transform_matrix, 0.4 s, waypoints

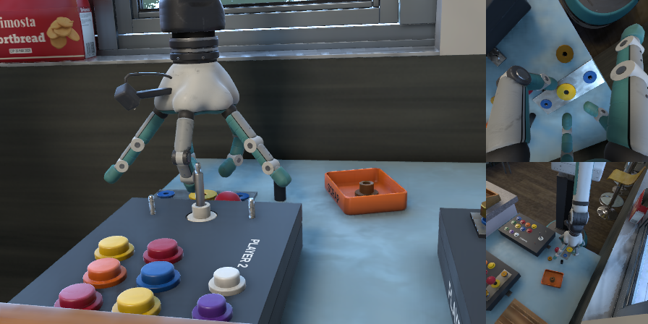R 550 173 828, -1 -3 -100, 22 98 -3, 58, tips 0 -38 139, 109 -35 133, 22 30 139, -22 30 138, -111 -36 131. Base. Camera 619 -515 1050, -2 96 -28, 100 1 -5
matrix: -0.976 0.218 -0.010 0.550 0.218 0.975 -0.029 0.173 0.004 -0.031 -1.000 0.828; gripper: 0.058; thumb: 0.000 -0.038 0.139; index: 0.109 -0.035 0.133; middle: 0.022 0.030 0.139; ring: -0.022 0.030 0.138; little: -0.111 -0.036 0.131
base: 0.000 0.000 0.000

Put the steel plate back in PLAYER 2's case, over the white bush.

matrix: -0.976 0.218 -0.011 0.549 0.218 0.975 -0.029 0.174 0.004 -0.031 -1.000 0.805; gripper: 0.059; index: 0.113 -0.036 0.129; ring: -0.022 0.030 0.139; little: -0.113 -0.036 0.129
